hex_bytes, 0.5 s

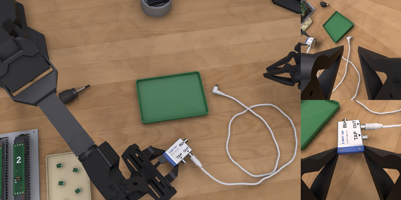R 47 822 162, 55 71 44, 65 -2 -76, 44. L 306 739 370, -74 67 11, 49 41 77, 28. Camera 863, 0 93 37, 100 0 0

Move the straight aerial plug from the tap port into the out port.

5D38767E97617A493265583989F76280080080096D
